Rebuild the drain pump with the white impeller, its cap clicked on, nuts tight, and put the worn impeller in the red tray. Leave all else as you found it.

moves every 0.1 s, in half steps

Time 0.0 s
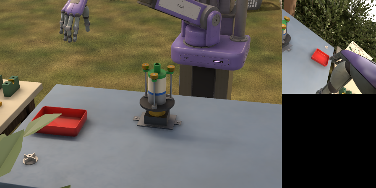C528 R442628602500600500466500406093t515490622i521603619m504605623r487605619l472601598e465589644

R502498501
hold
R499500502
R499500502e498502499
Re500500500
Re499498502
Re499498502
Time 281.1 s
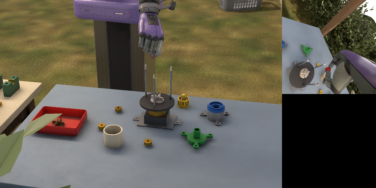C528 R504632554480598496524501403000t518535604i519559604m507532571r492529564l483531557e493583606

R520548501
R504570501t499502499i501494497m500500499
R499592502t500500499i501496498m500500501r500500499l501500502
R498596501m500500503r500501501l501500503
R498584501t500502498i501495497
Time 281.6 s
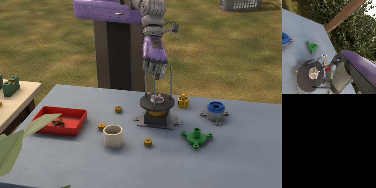C528 R505653554480598496525501403000t518534604i519559604m507532572r492529565l483531558e495598606

R498566501i501494497m500500501
R499546502t499504498i501493496m500500499r500500498l501500500
R499528502t499503498i501494497m500500498
Rt500501499i501496498m500501500
Rm500501502r499500500l501501502
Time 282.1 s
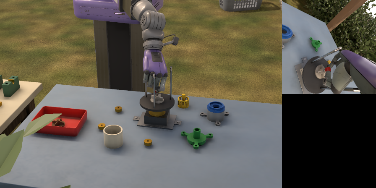C528 R505662554480598496525501403000t518534604i519559604m507533572r492529565l483530558e495608606

Rm500500503r499500501l501501503
Rm500500503r499500502
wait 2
R498502501t499501498m500500501l501500502
R498506501499500502500
R498508501
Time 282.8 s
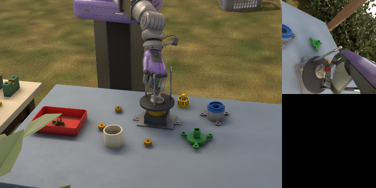C528 R505663554480598496525501403000t518534604i519559604m507533576r492530568l483531561e495608606

R498506501
R498504501
R499504502
R500504500
R500504500
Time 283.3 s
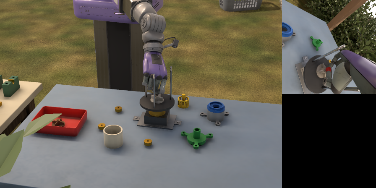C528 R505664554480598496525501403000t517534603i519559604m507533576r492530569l483531561e496610606

R498498501
R498496501
hold
hold
hold
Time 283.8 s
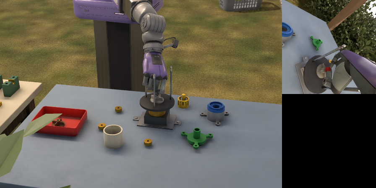C528 R505664554480598496525501403000t517534604i519559604m507533576r492530569l483531561e495610605

hold
hold
R498500501
R498502499
R500502500
hold
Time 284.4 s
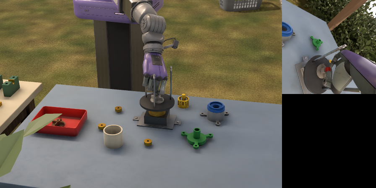C528 R505665554480598496525501403000t517534604i519559604m507533576r492530569l483531561e496610605

R501498502
R501498504
hold
R497498503
R495498503
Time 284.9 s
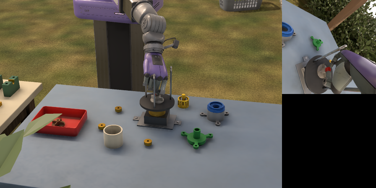C528 R506665554480598496525501403000t517534604i519559604m507533576r492530569l483531561e496610606

R493498502
hold
R496500499t501501500r500500499
R499500498i501495497
R501498498i501496498r500500498
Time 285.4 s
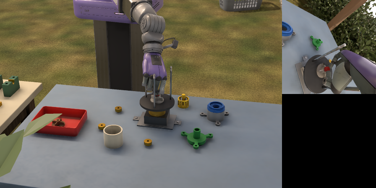C528 R505665554480598496525501403000t518534604i519558604m507533576r492530569l483531561e495610605

Rl501500500
R502500501t500502499i500496497m500500499r500500497
Rt500503499i500495497m500500497r500500496l501500499
R501500502t501503498i501494497m500500496l500500498
Rt501504498i501494497r500500496l500500498
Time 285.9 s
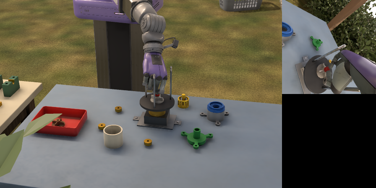C528 R505664554480598496525501403000t517536604i519557603m507533573r492529566l483531559e496610605

Rt501502498i500497498m500500498
Rt501501499i500497499m500500501r499500499l501500501
Rm500500503r499500501l501500503
hold
R499498502m500500503r500500502l501501504
R499490502
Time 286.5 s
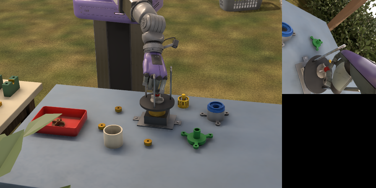C528 R505664554480598496525501403000t517536604i519557603m507533575r492529567l483531560e496610606

R499488502
R499490502t501504498i501495498
Rm500500499r500500498l501500500
Rt500502499i501496499
Rt500502498i501496498
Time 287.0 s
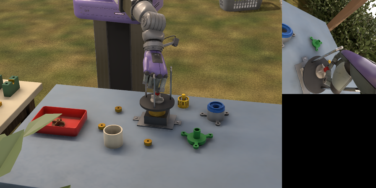C528 R505663554480598496525501403000t518536605i519557604m507533575r492530568l483531561e496608606

Rm500500501r499500499l501500501
hold
hold
R496500499
R493502494501500498500
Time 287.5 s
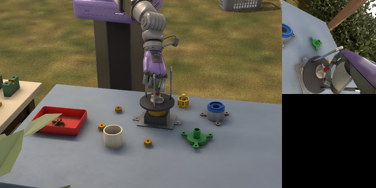C528 R505663554480598496525501403000t518536604i519557604m507533576r492530568l483531561e495609605

R493504494
R495504497m500501501
R498498499t499503498m500501500
Rm500500499r500500498l501500500
Rm500500498r500500497
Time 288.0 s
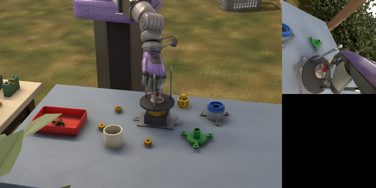C528 R505663554480598496525501403000t518537604i520556604m507533576r492530568l483531561e495609605

Rl501500499
hold
hold
Rt500503498i500495497m500499498r500500497l501500499
R499500498m500499497
